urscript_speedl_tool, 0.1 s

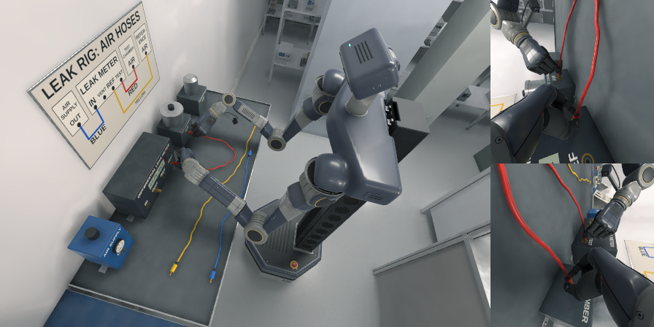R -174 887 800, -72 68 16, -21 0 -98, 3, tips 16 33 124, 16 58 126, 6 45 62, -10 43 56, -22 42 51. L -221 887 618, -72 66 20, -27 -1 -96, 2, tips 16 -34 124, 16 -56 125, 7 -45 63, -10 -43 56, -22 -42 51. Base. Camera 943, 7 81 58, 100 -9 0

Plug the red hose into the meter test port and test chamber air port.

speedl(in_tool([-0.004, 0.006, 0.010, 0.00, 0.00, 0.00]), a=5) # right
rq_move(255) # right
set_thumb([0.000, 0.000, 0.000]) # right
set_index([0.000, 0.000, 0.000]) # right
set_middle([0.000, 0.000, 0.000]) # right
set_ring([0.000, 0.000, 0.000]) # right
set_little([0.000, 0.000, 0.000]) # right
speedl(in_tool([-0.004, -0.007, 0.011, 0.00, 0.00, 0.00]), a=5) # left
rq_move(255) # left
set_thumb([0.000, 0.000, 0.000]) # left
set_index([0.000, 0.000, 0.000]) # left
set_middle([0.000, 0.000, 0.000]) # left
set_ring([0.000, 0.000, 0.000]) # left
set_little([0.000, 0.000, 0.000]) # left
set_base([0.000, 0.000, 0.00])
